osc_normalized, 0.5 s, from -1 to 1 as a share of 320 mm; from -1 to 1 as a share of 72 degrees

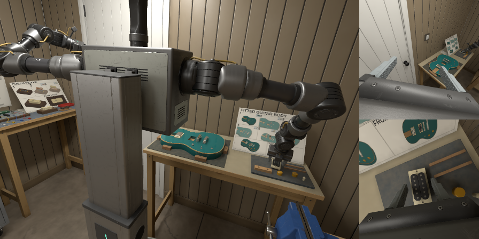R 499 -598 906, 51 -7 -86, -15 -99 0, 60. L 346 529 1435, 75 -59 -29, -66 -71 -25, 110. Base. Camera -499 -392 1422, 88 35 -33, 39 -92 6

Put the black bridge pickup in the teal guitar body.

[0.005, -0.001, -0.007, 0.000, 0.000, 0.000, 0.38, 0.000, 0.000, 0.000, 0.000, 0.000, 0.000, -1.00, 0.000, 0.000, 0.000]
